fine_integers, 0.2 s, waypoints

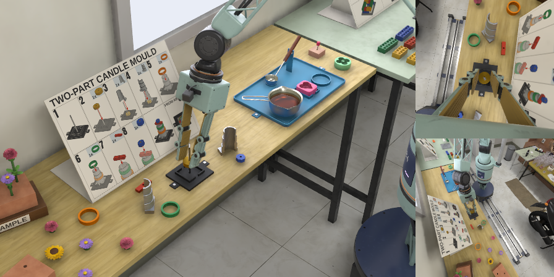R 826 237 76, 18 25 -95, 80 -60 -1, 37. Camera 658 1598 1253, 6 -77 -63, -100 -9 0
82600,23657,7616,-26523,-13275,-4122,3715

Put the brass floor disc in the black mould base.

82599,23654,5316,-26564,-13276,-4167,2970
